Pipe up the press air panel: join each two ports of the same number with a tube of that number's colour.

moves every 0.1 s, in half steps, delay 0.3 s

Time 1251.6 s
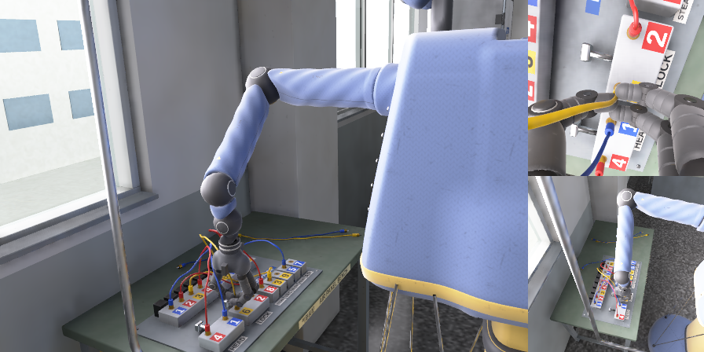C516 R471679548498599514593506465000t500491658i515508658m485502659e502532620

Rm500495497
Ri500491497
Ri500492497
Rt500503496i500497498m500501498
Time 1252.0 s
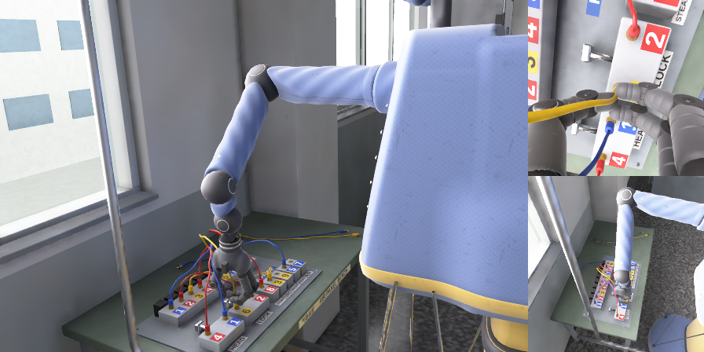C516 R471678548498599514593507465000t500491659i515508659m485502659e502530620

Rt500494499i500506500m500511500
Rt500488501i500512501m500517501
Rt500487501i500513501m500516502
Rm500510501
Rt500497500i500503500
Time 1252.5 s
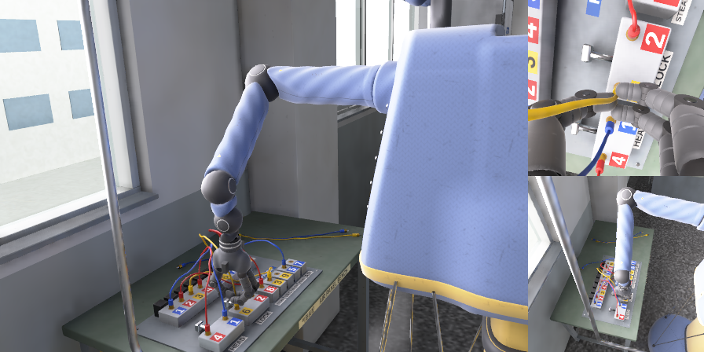C516 R471678548498599514593507465004t500485658i515513660m485511659e502530620

hold
hold
hold
R501496496
R505484490
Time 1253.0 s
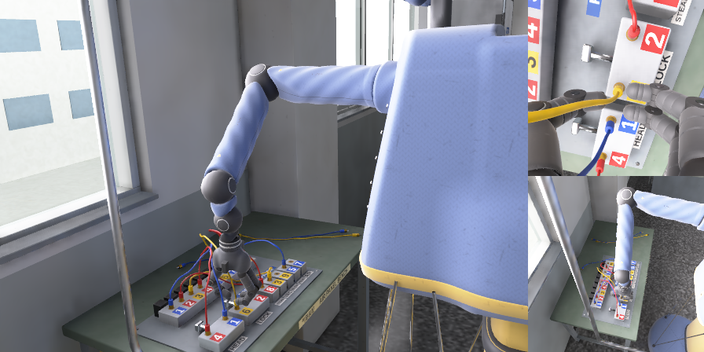C516 R471678548498599514593507465021t500478659i515521660m485521660e502530620

R512470486
R528456481
R543446478
R549436483499502498500
R548422491497506499500e523444520
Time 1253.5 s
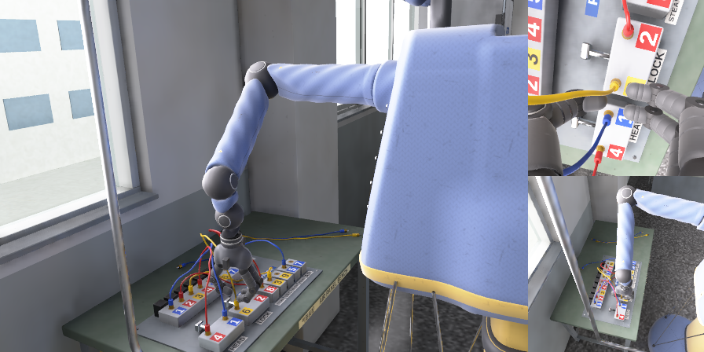C516 R475672545498599514593507465021t500478659i515521660m485521660e503526620

R529410499496510499500e534434527
R507402502493514498500e543434531
R497406503493516498500e546440532
R497414503495514497500e542446527
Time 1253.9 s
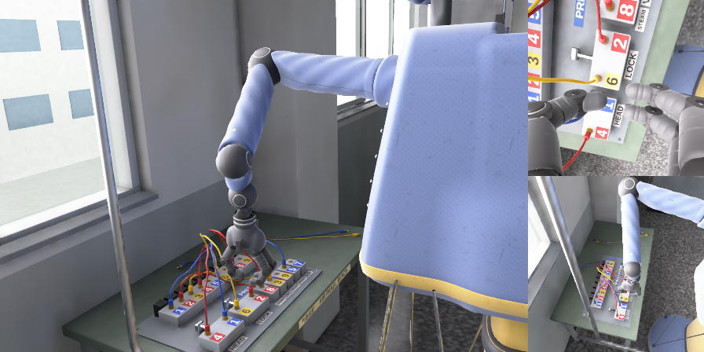C516 R484655544498599512592507461021t500478659i515521660m485521660e507514623

R496434501495510497500e534460521
R497458499497506499500
R499478498
R501492497499502498500
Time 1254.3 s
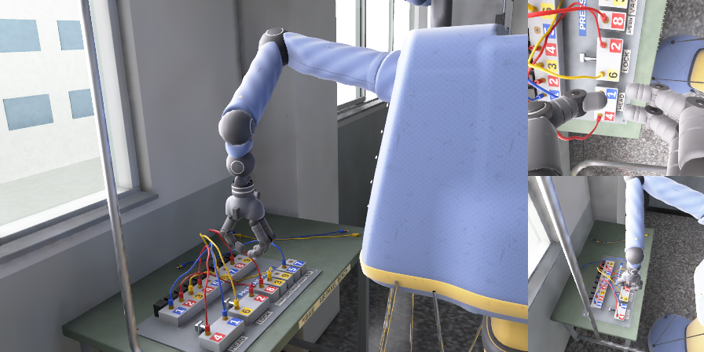C516 R483637545500600507587504451021t500478659i515521660m485521660e516501629

hold
R499498498500500500500
hold
R501498496
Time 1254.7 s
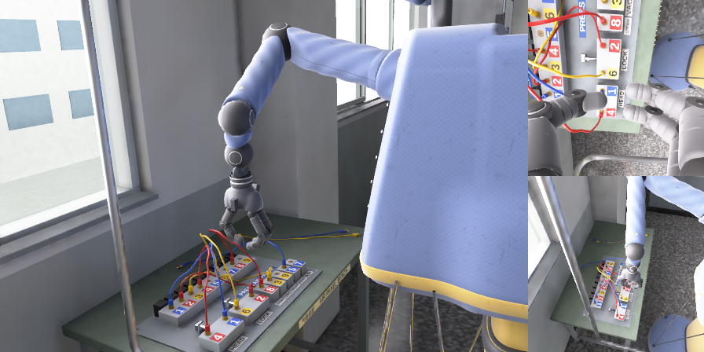C516 R483635545501600507586503450021t500478659i515521660m485521660e517500629

R500498494
R500498494
hold
hold
R489486512498502501500
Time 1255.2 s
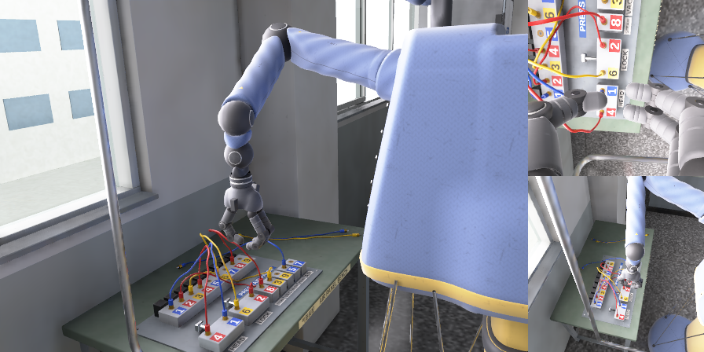C516 R483635545501600507586503450021t500478659i515521660m485521660e517500629

R476474531496506501500
R461464556494512502500
R446462575492516502500e567490553
R434470590490518503500e569498552
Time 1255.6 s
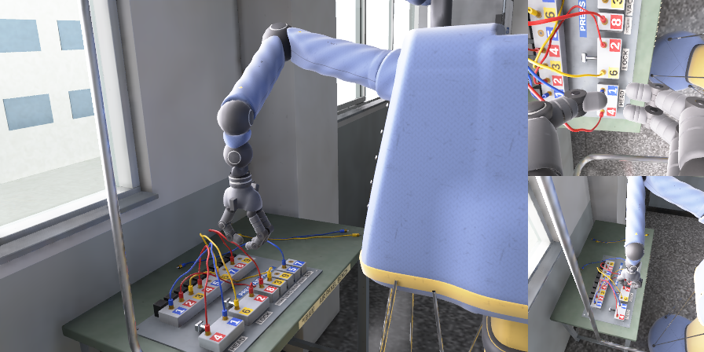C516 R481633547500600506586503449021t500478659i515521660m485521660e521499632

R428482598490520503500e561512548
R425490601490522503500e553522544
R423496602491520505500e545524536
R425498603491520505500e537526530
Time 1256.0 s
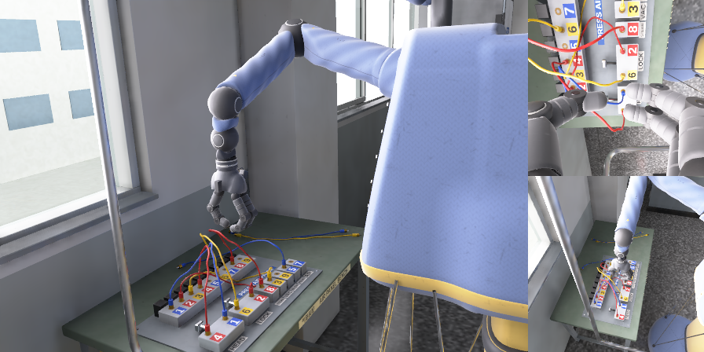C516 R468627565499600499579500438021t500478659i515521660m485521660e535498643

R427496602492522507500e529526527
R425496601492522507500e521524521
R426498600492520507500e512526513
R425498603492520509500e505528509
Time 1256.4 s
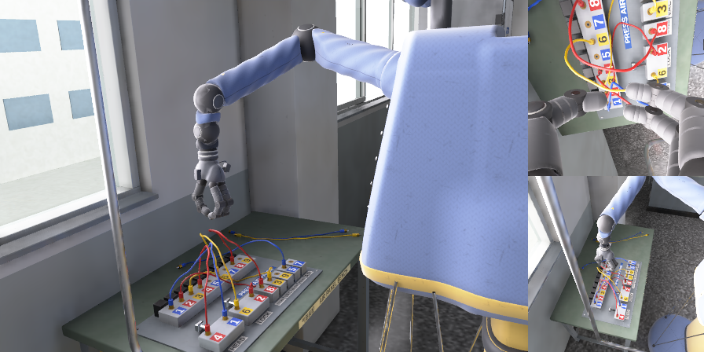C516 R451626589497600491568496426021t500478659i515521660m485521660e543503650

R425500603492520509500e498530507
R430514597492520509500e494540506
R437534587491518511500e491552505
R452560567489514512500e494566508
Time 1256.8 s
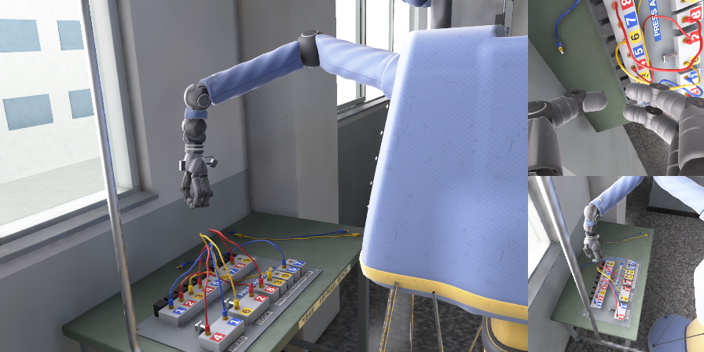C516 R434626612490598484555492417021t500478659i515521660m485521660e544508652

R465578549489510512500e497576511
R478588530489508512500e501580510
R484592517492506513500e505582509
R489592512492504513500e504584507
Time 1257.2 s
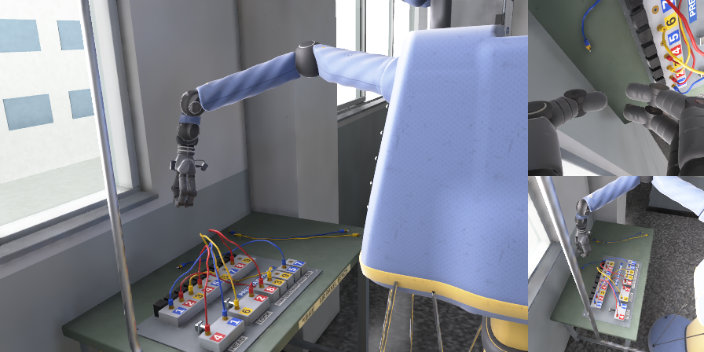C516 R421636630482596477546487412021t500478659i515521660m485521660e542520653

R489590512489504512500e501580502
R491598511489504512500
R490598509489504512500
R489590512489504512500
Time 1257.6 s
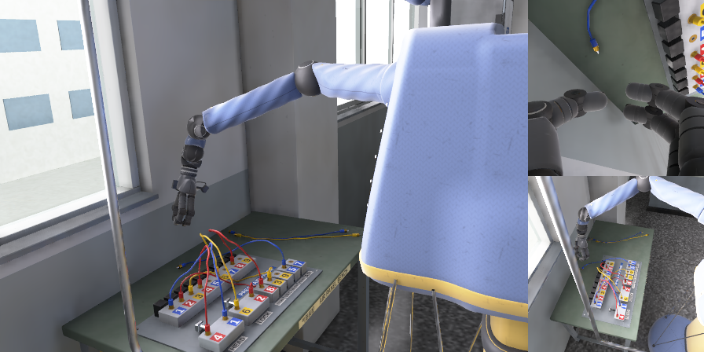C516 R417656635474592469544483412021t500478659i515521660m485521660e543536655

R490586509491504511500
R494570506492504509500
R494548502496502508500
R497522497
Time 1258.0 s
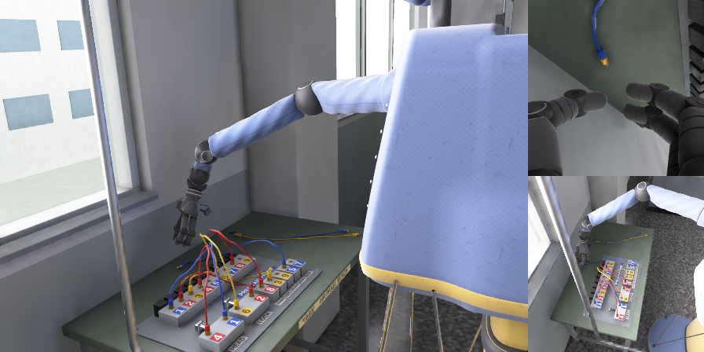C516 R414677639467586462543478412021t500478659i515521660m485521660e543553653

hold
R501496496500500500500
hold
hold
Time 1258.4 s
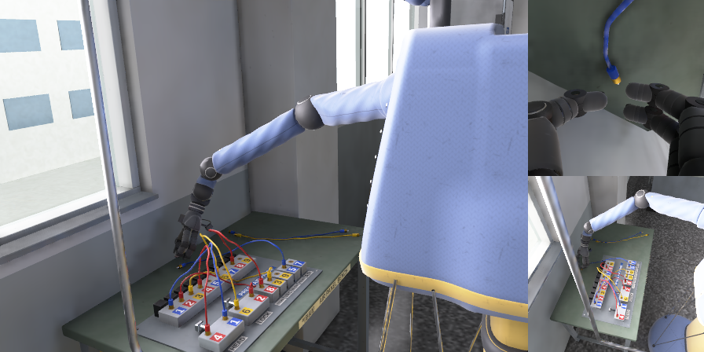C516 R413686640463584460543477412021t500478659i515521660m485521660e543559652

R501512496500504500500
R501528496500508500500
R503532495501508502500
R501528496
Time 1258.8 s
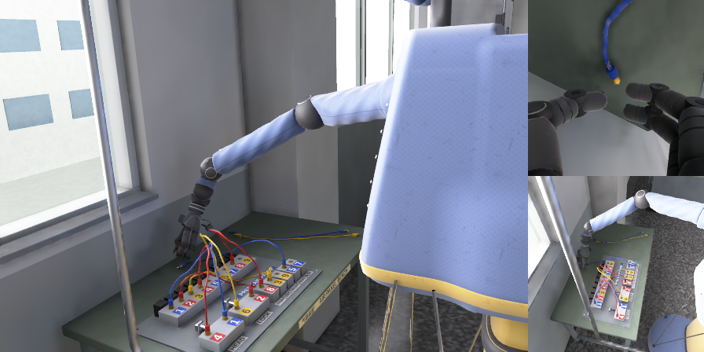C516 R412687640463584460542477412021t500478659i515521660m485521660e543560652

R501520497500502500500
R501514496
hold
Rt500499501
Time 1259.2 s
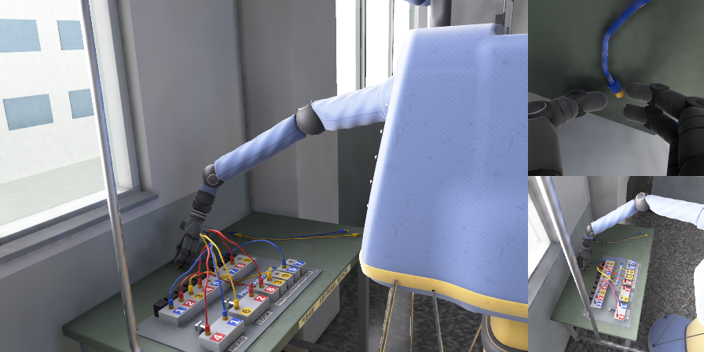C516 R412694640461584461538477411021t500478659i515521660m485521660e543565651

hold
hold
R503500497
R506498498
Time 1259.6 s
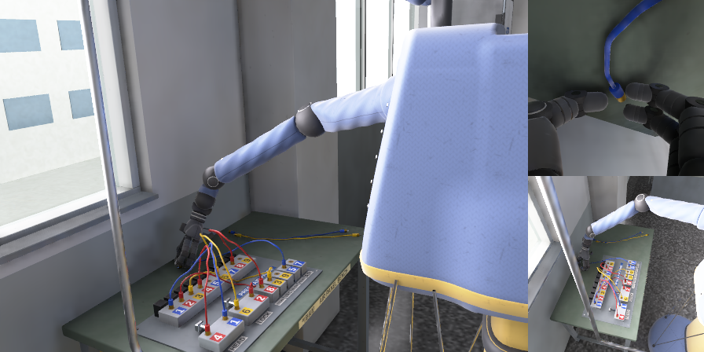C516 R412695640461584462538477410019t500479658i515521660m485521660e543566651

R506500498
R503502497t500498502
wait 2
Rt500504501i500495500m500495500
Rt500504500
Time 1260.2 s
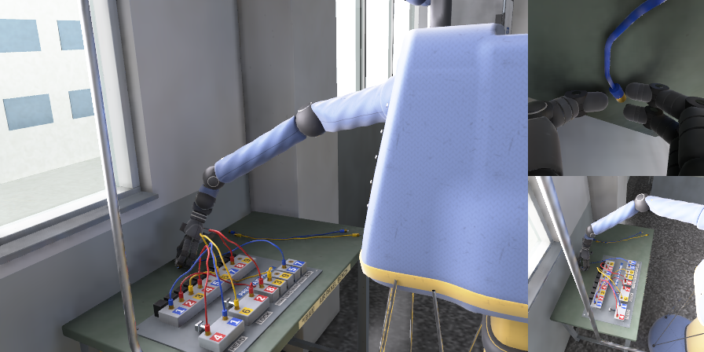C516 R413695640461584462538477410019t500479658i515521660m485521660e543566651

Rt500504500i500495500m500495500
Rt500504500i500495500m500495500
Rm500495500
Rt500503500i500495501m500495500
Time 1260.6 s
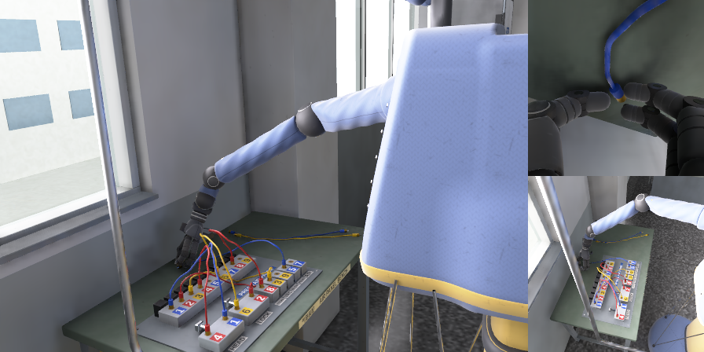C516 R413695640461584462538477410012t500482659i515518660m485516660e543566651

Rt500504500m500495500
Rt500504500i500496501m500495500
R502504499t500499499i500500501m500499499
Rt500507495i500493497m500494496
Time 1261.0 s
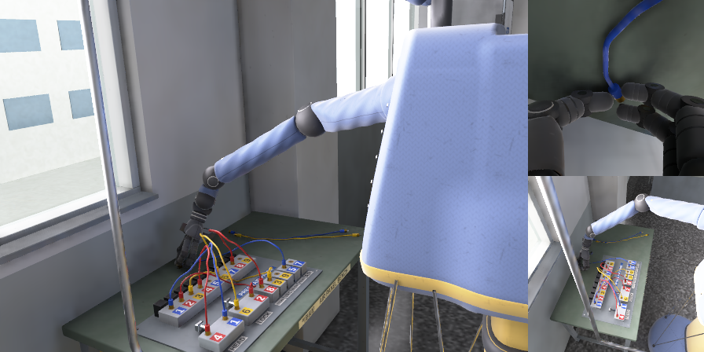C516 R413694640461584462538476411004t500486659i515515660m485510660e543566651

Rt500515489i500486492m500489492
Rt500520485i500481489m500484489
Rt500518487m500489493
Rt500518488i500479490m500490495
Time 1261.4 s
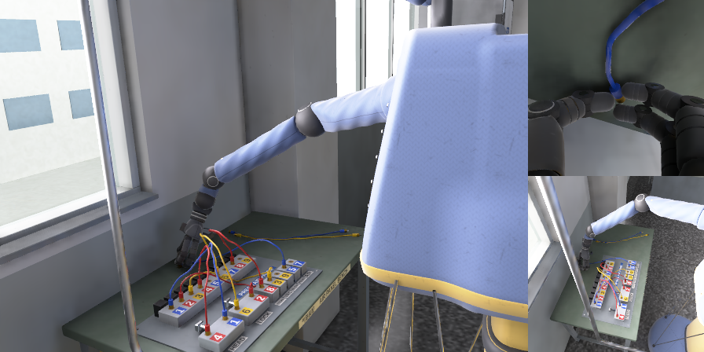C516 R413695640461584461538476411000t500489657i515516659m485504657e543566650

Rm500490494
Rt500518488i500478490
hold
R503496497t500515489i500481491m500492495
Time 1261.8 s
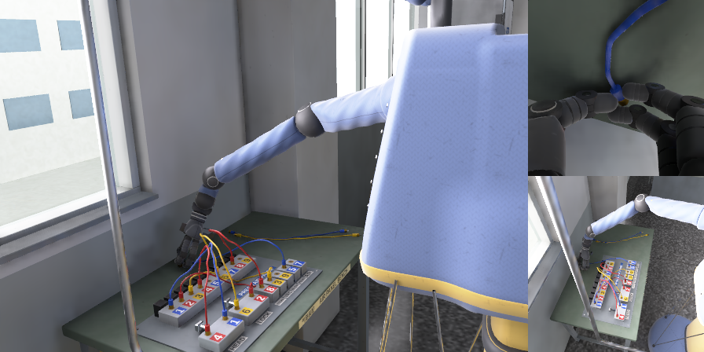C516 R413695640461584462538476411000t500491657i515516659m485500656e543566650

R503484497t500512492i500483493m500494497e496490499
R503464495506490498500t500511492i500484493m500496497e482468497
R504442492512476492500t500508495i500487495m500498499
R506434492517466488500t500505497i500490496m500501500
R508430491521458487500i500489496
